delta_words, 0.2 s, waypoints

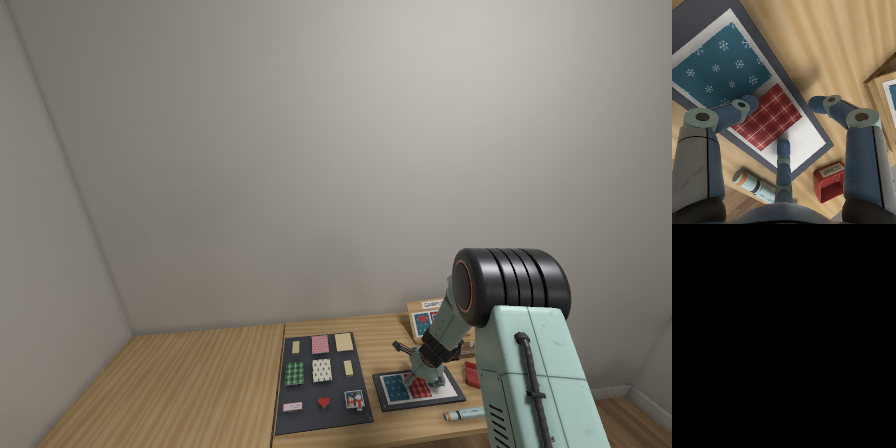R 258 707 537, -2 94 35, 85 -17 50, 66, tips 0 -41 147, 35 20 146, -36 20 146. Base. Camera 739, 0 34 94, 100 0 0

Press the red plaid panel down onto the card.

R right 12 up 8 away 3 tipaway 0 close 1t500501499i500500500m501500500 B500500500
